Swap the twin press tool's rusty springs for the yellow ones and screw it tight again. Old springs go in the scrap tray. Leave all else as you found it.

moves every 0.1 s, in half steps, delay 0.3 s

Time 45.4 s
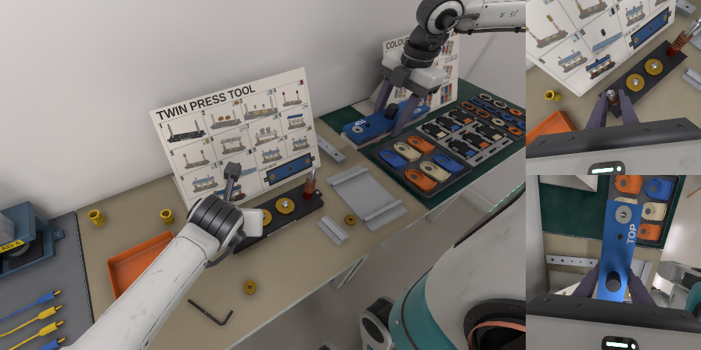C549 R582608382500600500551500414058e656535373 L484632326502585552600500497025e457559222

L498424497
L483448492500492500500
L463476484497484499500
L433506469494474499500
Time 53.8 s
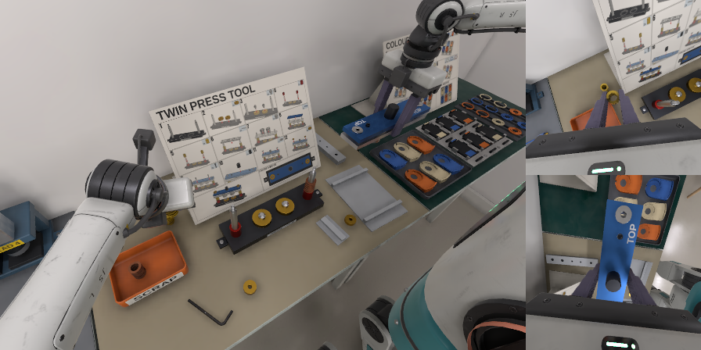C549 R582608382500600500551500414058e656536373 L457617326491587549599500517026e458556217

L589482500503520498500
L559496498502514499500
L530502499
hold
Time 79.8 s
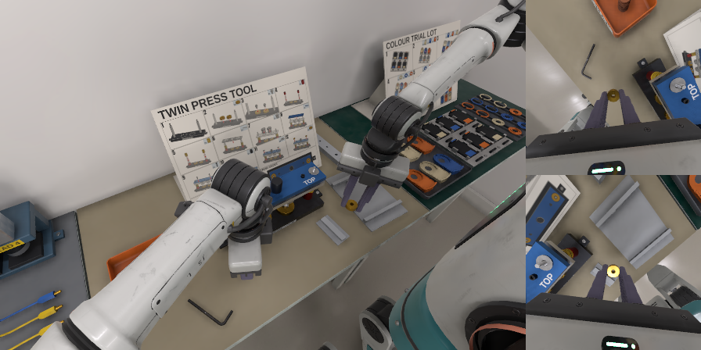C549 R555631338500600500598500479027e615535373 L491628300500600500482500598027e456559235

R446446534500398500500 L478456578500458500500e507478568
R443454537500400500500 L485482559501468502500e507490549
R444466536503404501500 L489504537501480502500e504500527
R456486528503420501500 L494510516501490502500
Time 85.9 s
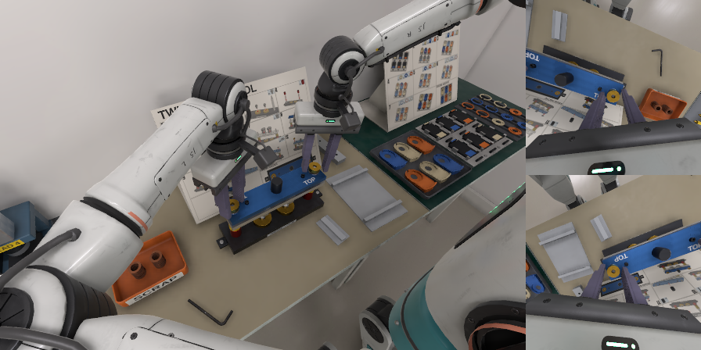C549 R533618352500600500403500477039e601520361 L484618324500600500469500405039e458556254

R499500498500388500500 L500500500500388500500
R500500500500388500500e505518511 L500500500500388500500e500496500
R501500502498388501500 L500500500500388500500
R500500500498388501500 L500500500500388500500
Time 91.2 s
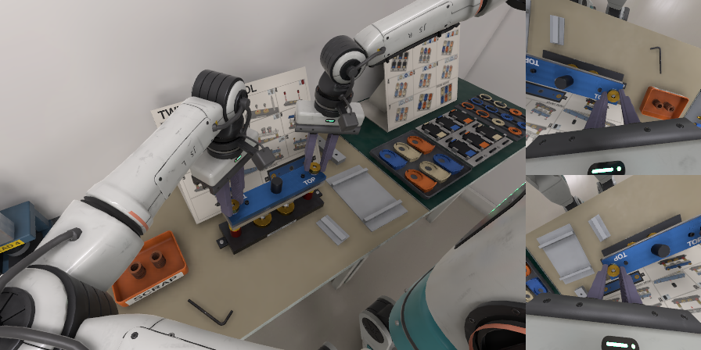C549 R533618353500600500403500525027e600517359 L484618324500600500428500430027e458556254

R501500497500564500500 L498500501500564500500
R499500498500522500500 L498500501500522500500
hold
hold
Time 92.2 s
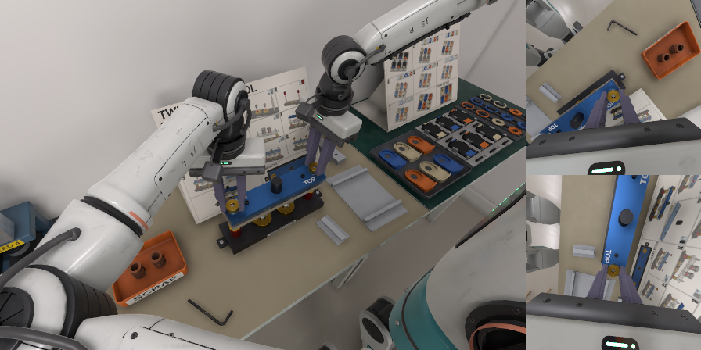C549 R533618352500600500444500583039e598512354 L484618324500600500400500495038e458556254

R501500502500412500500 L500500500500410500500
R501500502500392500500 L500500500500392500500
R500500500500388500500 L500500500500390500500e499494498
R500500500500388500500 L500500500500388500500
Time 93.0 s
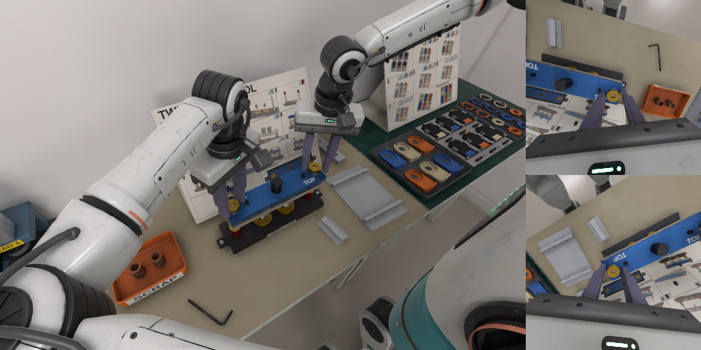C549 R533618352500600500401500488039e601521362 L484618324500600500459500409039e458556254

R500502500501390502500 L500500500500390500500
R500500500500390500500 L500500500500388500500
R500500500500388500500 L500500500500388500500e499494498
R498500501500388500500 L500500500501388502500
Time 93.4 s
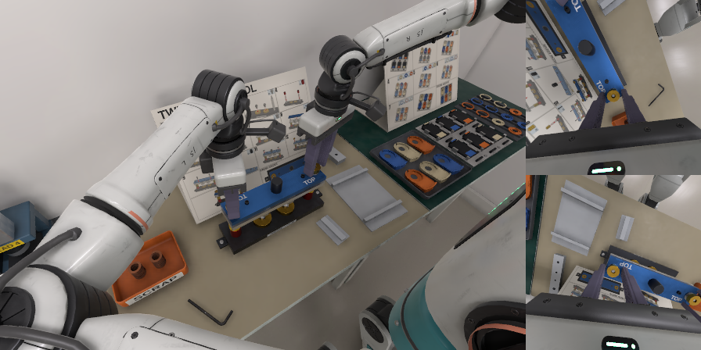C549 R533618353500600500443500418039e603526365 L484618324500600499540499409039e458556254

R500502500500388500500e503516508 L500498500501388502500
R500500500500390500500 L500500500500388500500
R500500500500390500500 L500502500502388499500
R500500500500388500500 L500502500500390500500
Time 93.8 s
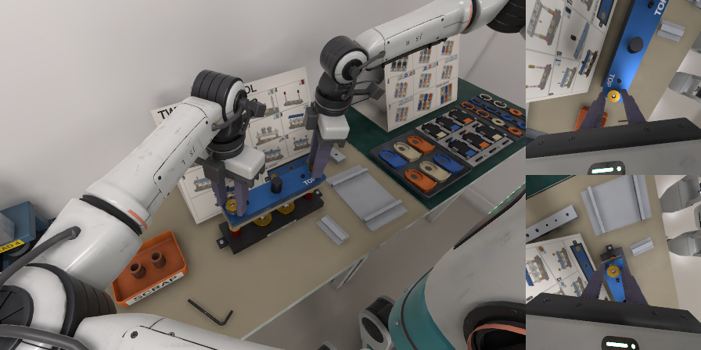C549 R533618353500600500524500403039e604531368 L484618324500600500595500470039e458556254

R500500500500388500500 L500500500500390500500
R500500500500388500500 L501498502500388500500
R500502500502388499500e499510503 L500500500500388500500
R500500500500390500500 L500500500500388500500
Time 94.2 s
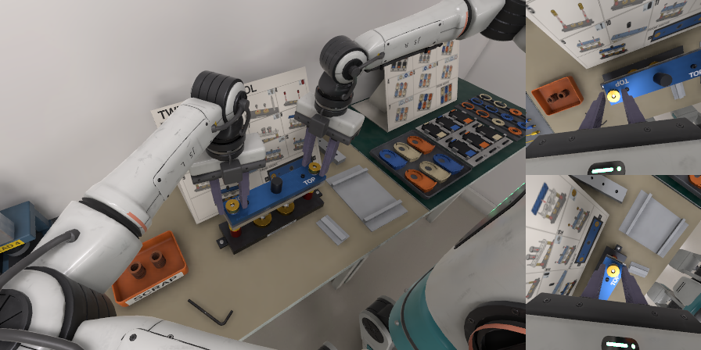C549 R533618353500600500589500454039e605535370 L484618324500600500586500551039e458556254

R502500499500390500500 L500500500500388500500
R500500500500388500500 L500500500500390500500e499494498
R500500500500388500500 L500500500500390500500
R500500500500388500500e498508501 L500500500500388500500
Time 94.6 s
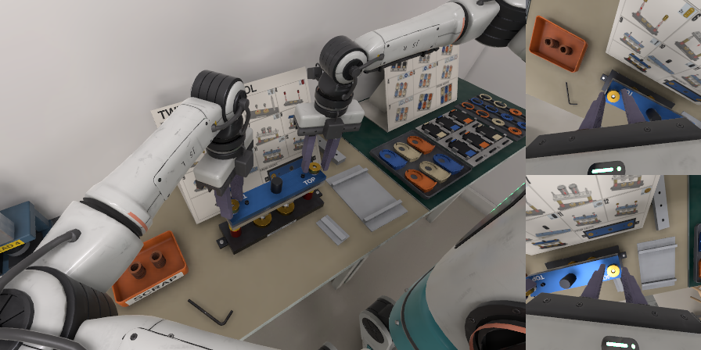C549 R533618353500600500594500535039e605538371 L484618324500600500518500598039e458557254

R500500500502396499461 L502500499500396500461
R499500498502436499500 L500500500500436500500
R499500498500478500500 L500500500500478500500
R500500500 L500500500
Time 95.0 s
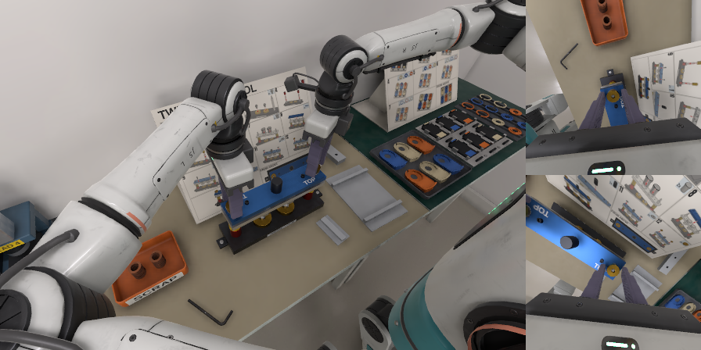C549 R533618353500600500536500593039e605541371 L484618324500600500439500579039e457556254

hold
L500500500500500500500
R500500500500508500500 L500500500500508500500
R500500500500548500500 L500500500500546500500
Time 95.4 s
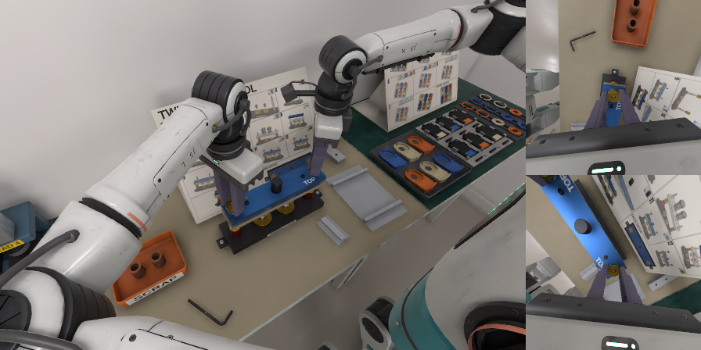C549 R533618353500600500518500598027e605541371 L484618324500600500425500567027e457556254

R500502500500588500500 L500500500500588500500
R500502500500608500500 L500500500500608500500
R500502500500612500500e501486497 L500500500500612500500
R500502500500612500500 L500500500500612500500
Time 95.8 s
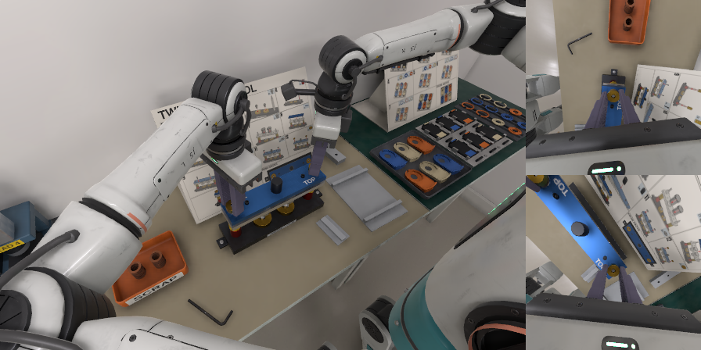C549 R533618353500600500541500591027e605540371 L484618324500600500443500582027e457556254

R500502500500610500500 L500500500500612500500
R500502500500610500500e498480494 L500500500500612500500
R500502500500612500500 L500500500500612500500
R500502500500612500500 L500500500500612500500e499490498
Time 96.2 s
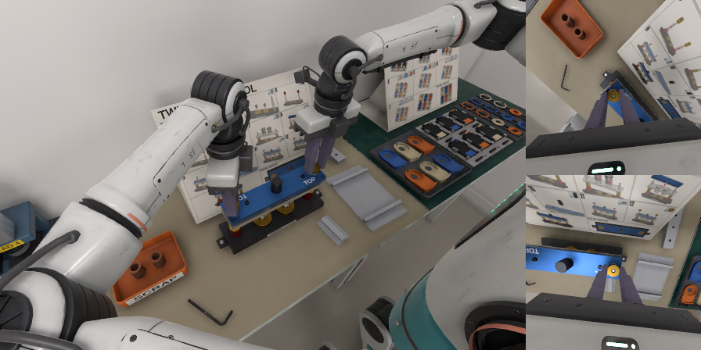C549 R533618352500600500595500530027e604538370 L484618324500600500524500597027e457557254

R502502499500612500500 L500500500500612500500
R502502499500612500500 L500500500500610500500
R502502499500612500500 L500500500500610500500
R502502499500612500500 L500500500500612500500
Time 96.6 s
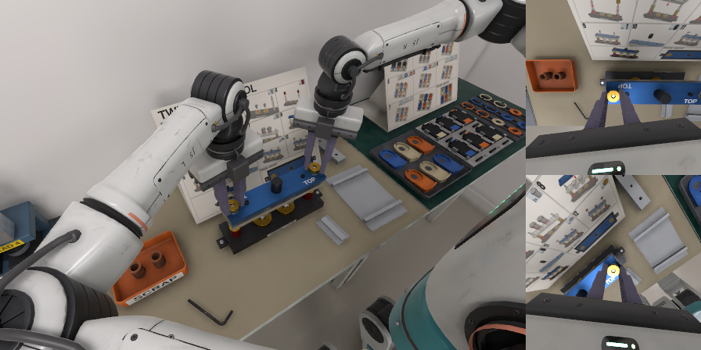C549 R532618353500600500586500449027e604533369 L484618324500600500589500546027e457556254

R502502499500610500500e496478491 L500500500500612500500
R502502499500610500500 L500500500500612500500
R502502499500612500500 L500500500500612500500
R502502499500612500500 L500500500500612500500
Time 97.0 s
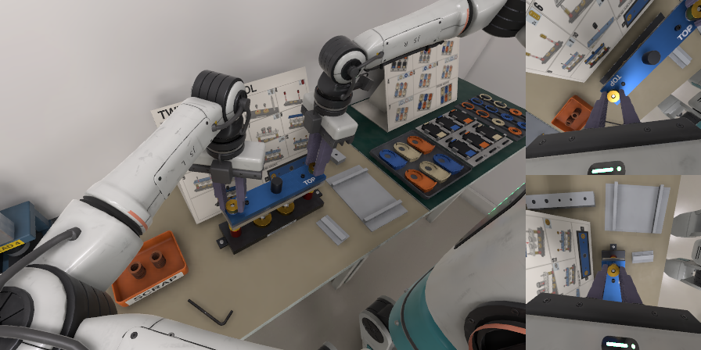C549 R532618353500600500518500402027e603530367 L484618324500600500594500465027e458556254

R502502499500612500500 L500500500500612500500
R502502499500612500500e493472483 L500500500500612500500e501494497
R502502499500612500500 L498500501500612500500
R502502499500610500500 L498500501500612500500
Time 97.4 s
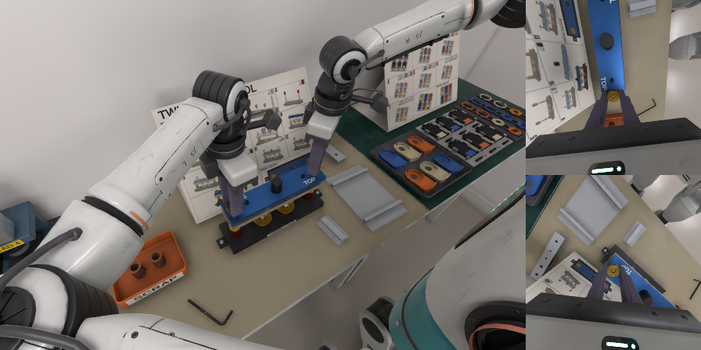C549 R532618353500600500438500421027e602525365 L484618324500600500535500406027e458557254

R502502499500610500500 L498500501500610500500
R502502499500612500500 L498500501500610500500
R502502499500612500500 L498500501500612500500
R502502499500612500500e486470473 L498500501500612500500
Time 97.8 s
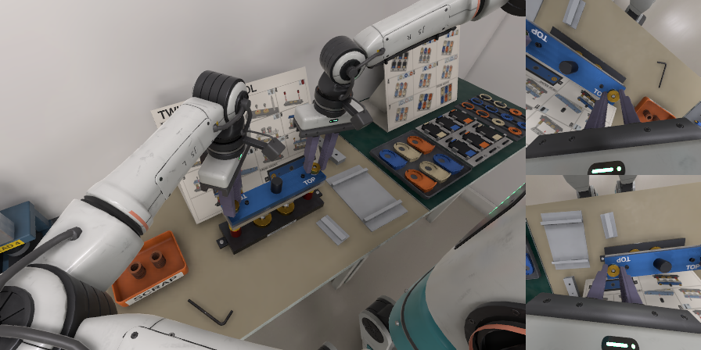C549 R533618353500600500400500494027e601520361 L484618324500600500453500412027e458556254

R502502499500604500500 L498500501500604500500
R502500499500564500500 L500500500500564500500
R502500499500522500500 L500500500500522500500
hold
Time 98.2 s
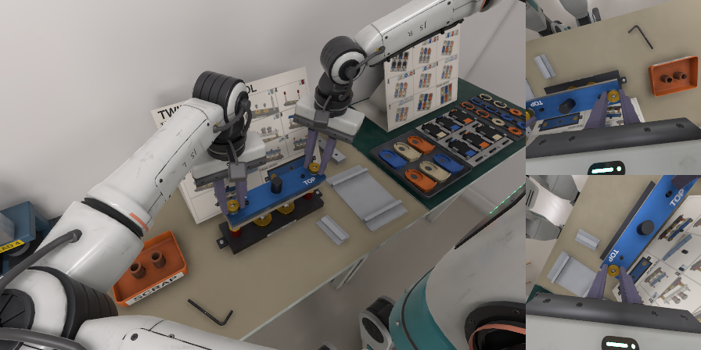C549 R533618353500600500429500570027e598514356 L484618324500600500403500475027e458556254

hold
R500500500500498500512 L498500501500500500512
hold
hold
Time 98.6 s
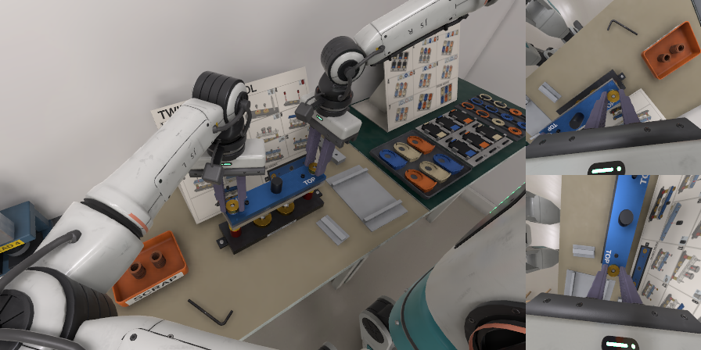C549 R533618353500600500444500583027e598513355 L484618324500600500400500494027e457557254

hold
R500500500
L502500499
R500500500500492500500 L502500499500492500500
R500500500500454500500 L500500500500454500500
R499500498500412500500e505512511 L500500500500412500500e500494500
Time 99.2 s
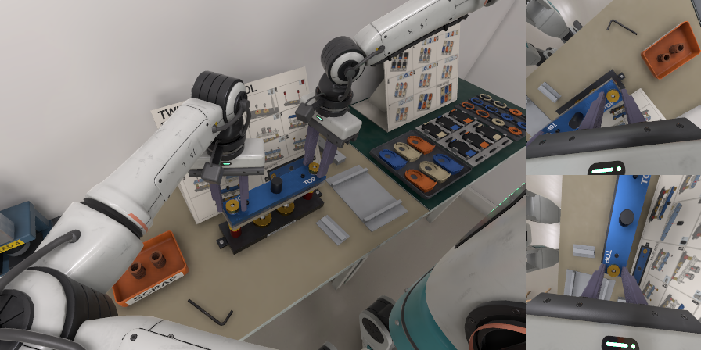C549 R533618353500600500443500582039e598513355 L484618324500600500400500494039e458557254

R500500500500392500500e511526524 L500500500500392500500
R500500500500388500500 L500500500500388500500
R499500503500388500500 L500500500499388498500
R498500501500388500500 L500500500500388500500
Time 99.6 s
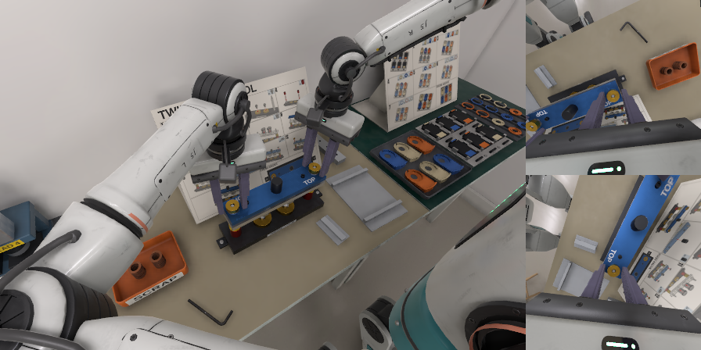C549 R533618352500600500413500549039e599516358 L484618324499600500413500451039e457556254

R499500498500390500500 L500500500500388500500
R500500500500390500500 L500500500502390499500
R500500500500388500500e504516509 L500500500502390499500e499496498
R500502500500388500500 L500500500500388500500
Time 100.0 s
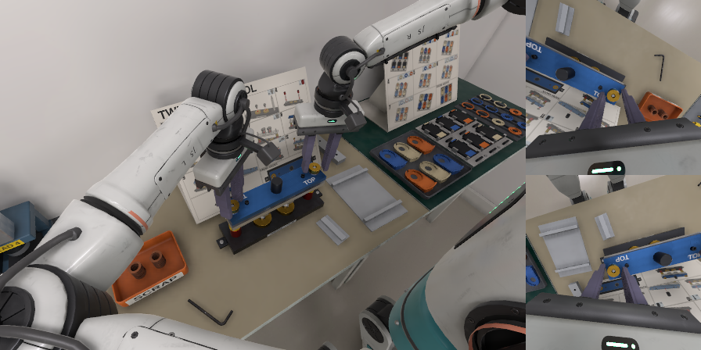C549 R533618352500600500406500467039e602523364 L484618324500600500479500402039e458556254

R500500500500390500500 L500500500500388500500
R500500500500390500500 L500502500500388500500
R500500500500388500500 L500500500500388500500
R500502500500388500500 L500500500500388500500
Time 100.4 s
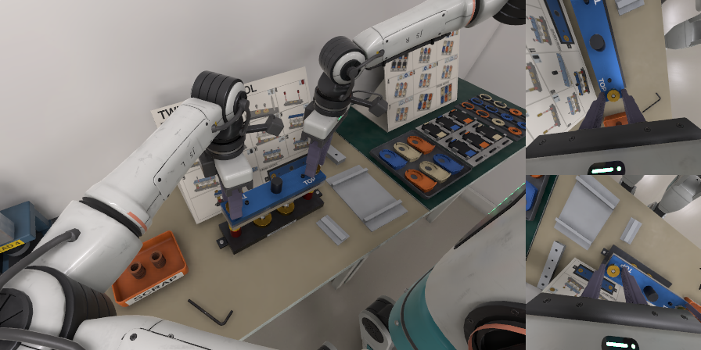C549 R533618352500600500462500408039e603528366 L484618324500600500559500419039e458556254

R500502500500388500500 L500500500500390500500e499494498
R500500500500388500500 L500500500500390500500
R502500499500390500500e502514506 L500498500500388500500
R500500500500390500500 L502500499500388500500
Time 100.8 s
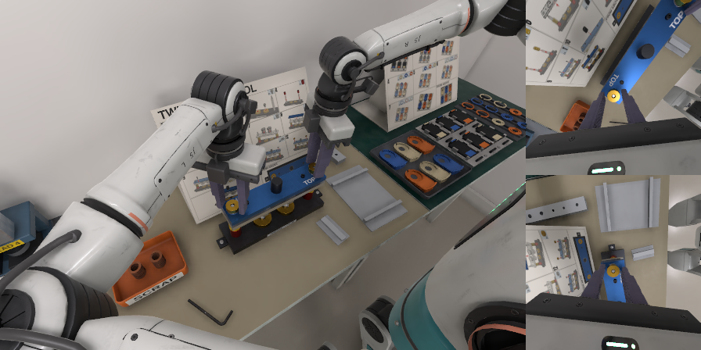C549 R533618353500600500544500410039e604533368 L484618324500600500600500491039e458556254

R500500500500388500500 L500502500500388500500
R500500500500388500500 L500502500500388500500
R500500500500388500500e499510503 L500500500500388500500
R500500500502390499500 L500498500500390500500
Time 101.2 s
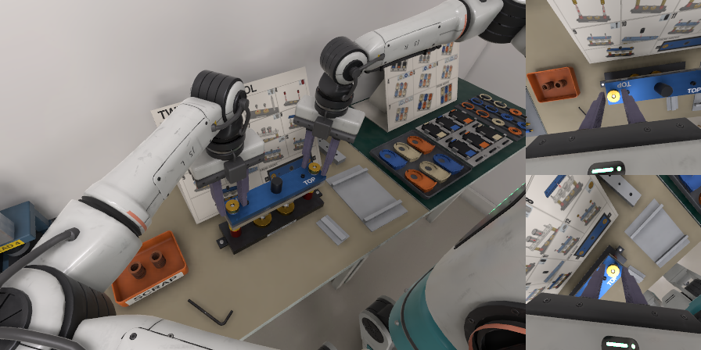C549 R533618352500600500596500473039e605536370 L484618324500600500573500568039e457556254

R500500500502390499500 L500500500500390500500
R500500500500388500500 L500500500500388500500
R500500500500388500500 L500500500500388500500
R500500500500396500461e498510501 L500500500500396500461e501494502
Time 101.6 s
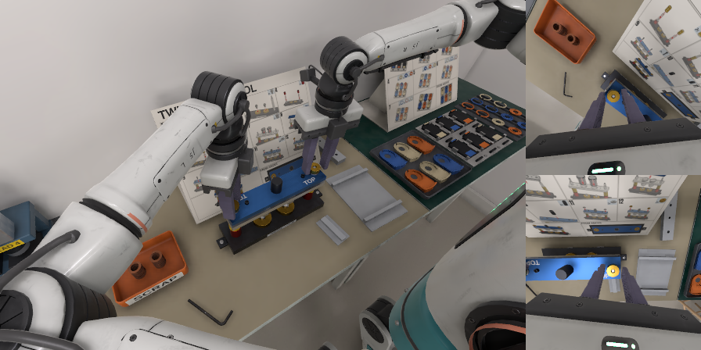C549 R533618352500600500584500554039e605539371 L484618324500600500498500600039e457557254

R500502500500436500500 L500500500500436500500
R500500500500478500500 L500500500500478500500
L500500500
hold
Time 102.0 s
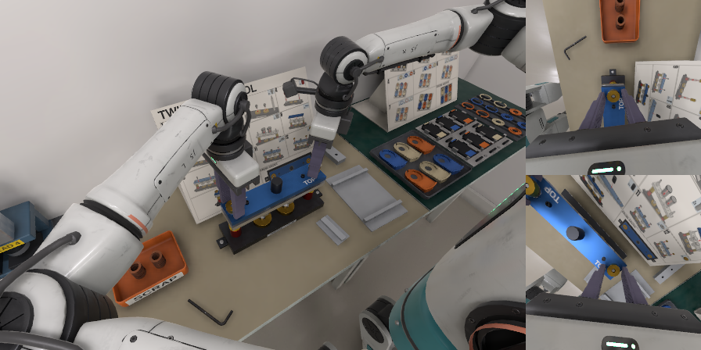C549 R533618353500600500522500598039e605542371 L484618324500600501428500569039e457556254

hold
R500500500500508500500 L500500500500508500500
R500500500500546500500 L500500500500546500500
R500500500500588500500 L500500500500588500500
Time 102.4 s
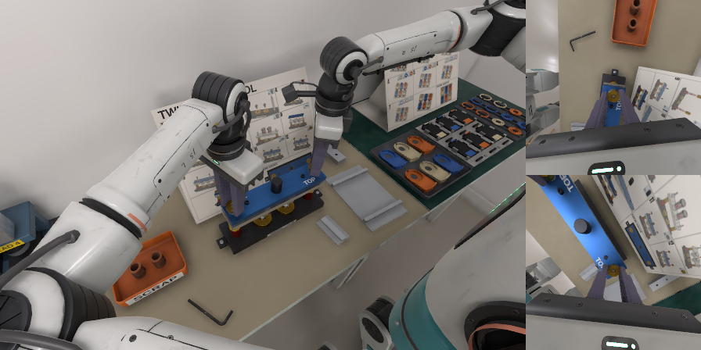C549 R533618353500600500518500598027e605542371 L484618324500600501425500567027e457556254

R500500500500608500500e497482495 L500500500500608500500
R500500500500612500500 L500500500498612501500
R500500500499612498500 L500500500498612501500
R500500500499612498500 L500500500500612500500
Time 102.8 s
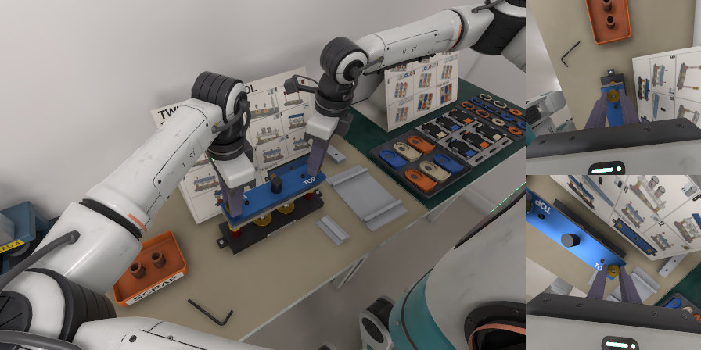C549 R533618352499600500575500567027e605540371 L484618324500600500482500598027e457556254

R501500502500612500500 L500500500500612500500
R501500502500612500500e499484496 L500500500500612500500e502494499
R501500502500612500500 L500500500500612500500
R501500502500612500500 L500500500500610500500
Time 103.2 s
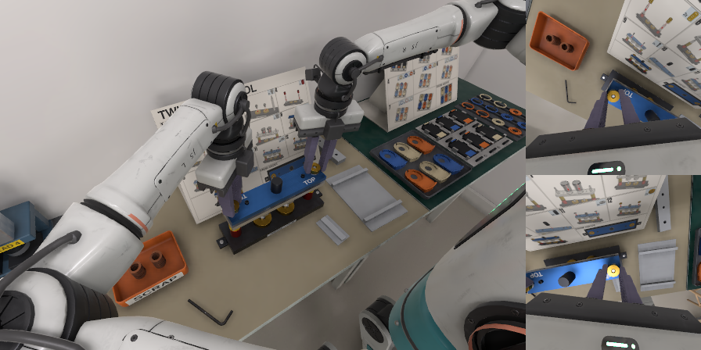C549 R532618352500600500600500499027e604537370 L484618324500600500553500585027e458557254

R501500502500612500500e498482494 L500500500500610500500
R503500501500612500500 L500500500500612500500
R503500501500610500500 L500500500500612500500
R503500501500610500500e499478491 L500500500500612500500
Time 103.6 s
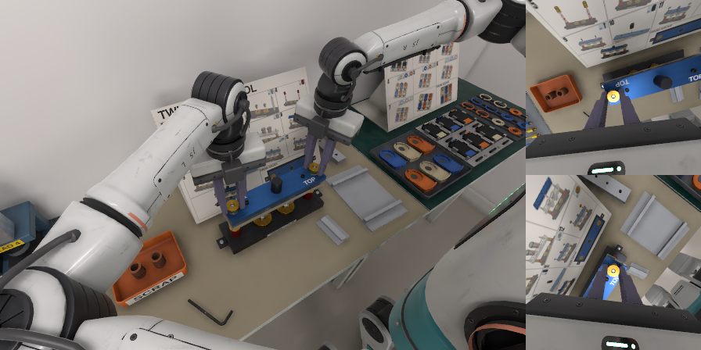C549 R532618352500600500565500424027e604534369 L484618324500600500599500517027e458556254

R503500501500612500500 L500500500500612500500
R503500501500612500500 L500500500500612500500e500496500
R502500499500612500500 L500500500500612500500
R502500499500612500500 L500500500500612500500
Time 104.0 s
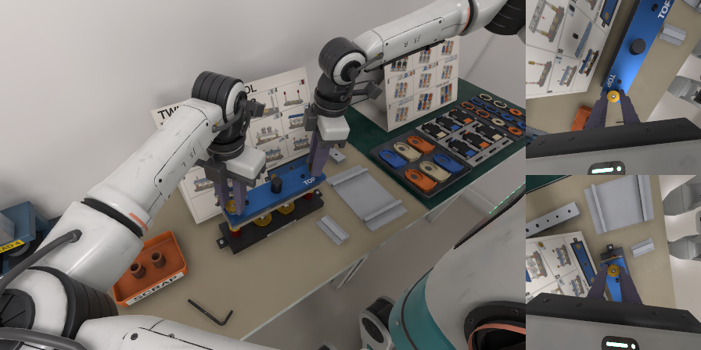C549 R532618353500600500487500401027e603529367 L484618324500600500578500437027e458557254

R503500498500612500500e497474485 L498500501500612500500
R503500498500612500500 L498500501500612500500
R502500499500612500500 L498500501500610500500e499492498
R501500497498612501500 L498500501500610500500
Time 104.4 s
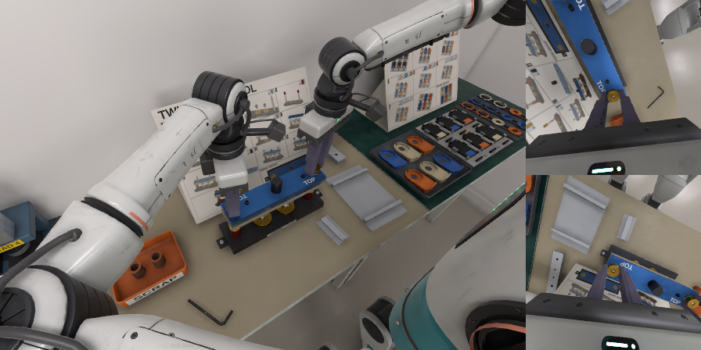C549 R532618353500600501412500453027e602524364 L484618324500600500494500400027e458557254

R501500497498610501500 L498500501500612500500
R501500497498610501500e489468476 L498500501500612500500
R501500497500612500500 L498500501500612500500
R501500497500604500500 L498500501500604500500
